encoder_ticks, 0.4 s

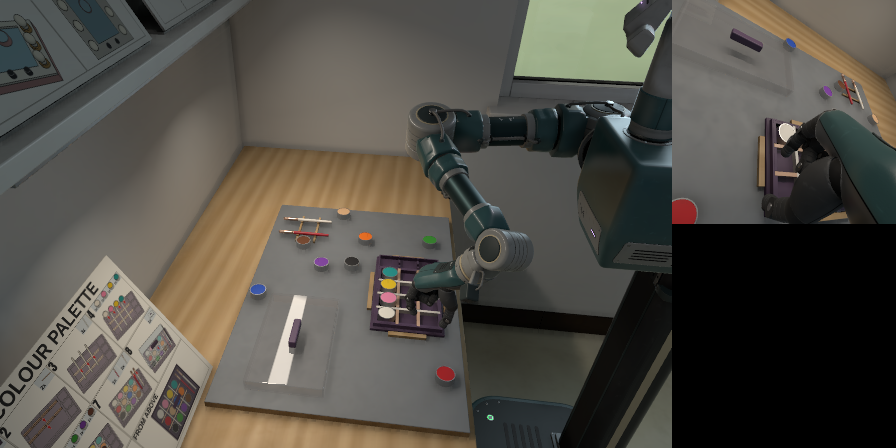R joints 89 -1 -104 115 -120 107 -40, 380 117 93, 0 0 -100, 91 -42 0, 29, tips 15 16 124, 15 77 126, 7 43 74, -10 41 65, -21 39 59. Torso joints 632. Base. Camera 475 836 798, 10 -81 -57, -99 -13 1
3057,2036,861,3353,679,3264,1595,29,15,16,124,15,77,126,7,43,74,-10,41,65,-21,39,59,632,0,0,2048

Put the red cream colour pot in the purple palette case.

2937,1921,901,3264,561,3314,1496,29,15,17,124,15,77,126,7,43,74,-10,41,66,-21,39,60,631,0,0,2048
